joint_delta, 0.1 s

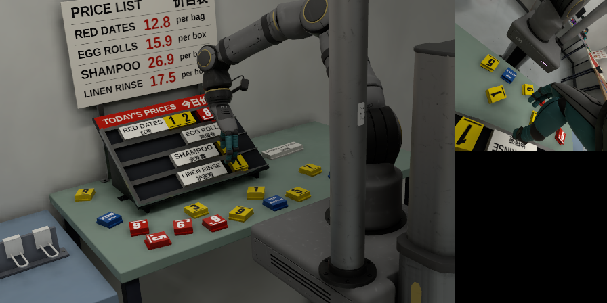R joints 28 37 45 90 -10 82 -146, 446 62 115, 24 0 -97, -93 28 -23, 54, tips 12 6 104, 18 72 105, 3 73 105. Torso joints 512. Base. Camera -640 706 574, 81 -48 -34, -53 -84 -7

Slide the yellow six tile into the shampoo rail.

R440516518588410538406499t500500500i500500500m500500500
